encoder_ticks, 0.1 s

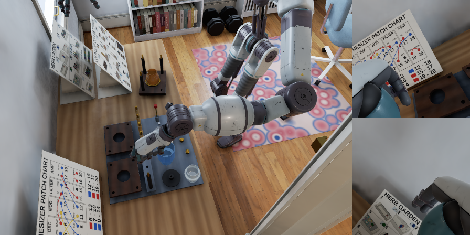R joints 93 45 -71 92 -121 78 -135, 817 -219 463, 0 0 -100, 100 0 0, 119, tips 21 -14 152, 30 130 154, 6 130 155. L joints 47 54 -34 84 53 -58 14, 774 489 201, 3 0 -100, -100 4 -3, 15, tips 24 -34 133, 26 -83 135, 9 -54 93. Torso joints 557. Base. Camera 881 1011 1162, -24 -55 -80, -91 41 -1
3104,2555,1241,3094,672,2938,515,119,21,-14,152,30,130,154,6,130,155,2584,2666,1664,3002,2653,1390,2202,15,24,-34,133,26,-83,135,9,-54,93,557,0,0,2048

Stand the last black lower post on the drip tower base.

3104,2555,1241,3094,672,2938,515,119,21,-14,152,30,130,154,6,130,155,2597,2651,1667,2926,2662,1422,2156,14,25,-34,133,26,-83,135,9,-54,93,557,0,0,2048
